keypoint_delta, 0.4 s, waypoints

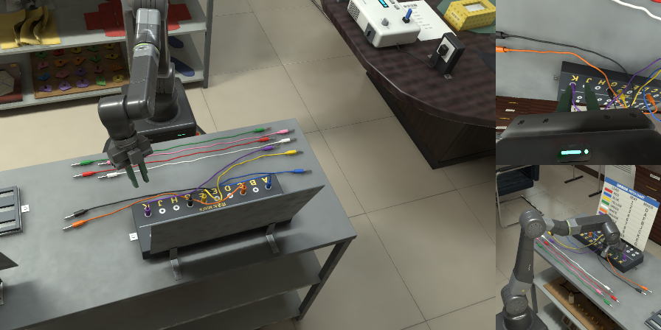R -179 1107 762, 27 90 -34, 78 0 63, 23. Base. Camera 1232, 9 79 60, 99 -12 0

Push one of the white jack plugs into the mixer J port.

R494473506470523556450523574 B500500500
